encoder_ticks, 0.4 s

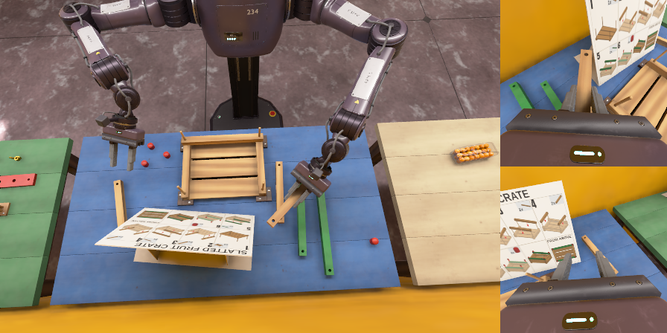R joints 93 83 -85 118 -58 -37 -51, 577 -405 225, 78 -25 -58, -30 -95 0, 46. L joints 102 42 -110 79 -28 15 -88, 710 124 174, 52 -56 -65, -73 -69 1, 25. Torso joints 703. Base. Camera 887 -13 975, -35 1 -94, 6 100 -1
3105,2995,1086,3387,1388,1628,1473,46,3207,2525,792,2947,1726,2217,1049,25,703,0,0,2048

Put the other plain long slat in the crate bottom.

3106,2995,1086,3387,1386,1629,1474,46,3212,2408,785,2897,1746,2320,1007,1,702,0,0,2048
